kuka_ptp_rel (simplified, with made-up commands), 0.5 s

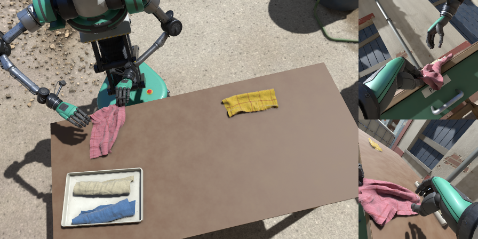R joints 74 70 -86 107 136 -10 -62, 551 -154 899, 37 41 -84, 56 62 55, 32, tips 15 24 124, 21 71 125, 4 70 125, -13 71 121, -28 73 109. L joints 11 35 -61 109 -94 -45 115, 442 4 804, 82 -31 -48, -45 17 -88, 0, tips 15 -38 126, 21 -53 126, 4 -51 127, -13 -51 122, -28 -51 109. Torso joints 229. Base. Camera 1243 257 2154, -42 2 -91, 21 98 -7

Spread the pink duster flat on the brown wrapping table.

R: GRIP(32.3)
L: PTP_REL {A1 -0.38, A2 0.07, A3 -0.15, A4 0.39, A5 -0.15, A6 -0.26, A7 -0.28}
L: SET_thumb({thumb_x 0.9, thumb_y -10.7, thumb_z -5.4})
L: SET_index({index_x -1.4, index_y 6.7, index_z -1.9})
L: SET_middle({middle_x 0.6, middle_y 0.3, middle_z -1.4})
L: SET_ring({ring_x 0.0, ring_y 2.6, ring_z 0.1})
